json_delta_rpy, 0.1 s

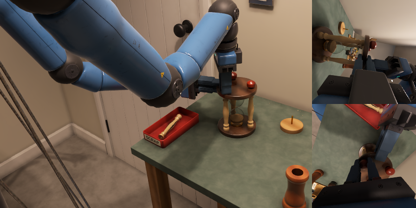R 590 -41 167, 0 0 -100, 59 80 0, 23. L 609 4 146, 45 -89 0, 0 0 100, 13. Base. Camera -96 -718 718, 46 72 -52, 79 -60 -12

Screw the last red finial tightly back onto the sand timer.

{"right": {"rotation": {"roll": 0.0, "pitch": 0.0, "yaw": -11.8}, "grip": 0.00}, "left": {"grip": 0.01}}
